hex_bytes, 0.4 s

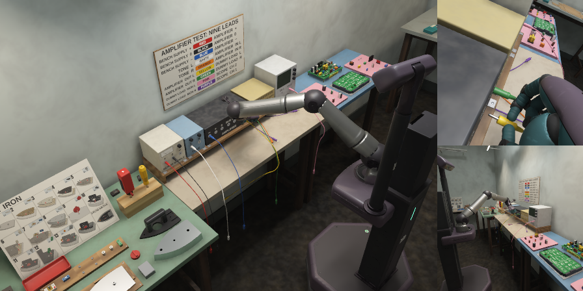R 67 1210 1581, -10 95 31, 77 -12 62, 0, tips 18 36 107, 19 55 108, 6 44 65, -10 42 58, -22 41 52. Base. Camera 2113, -4 65 76, 100 6 0

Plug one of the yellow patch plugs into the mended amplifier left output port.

7FD7FF7FE7FC809805FF5800800800800800800800800800800800800800800800800800800
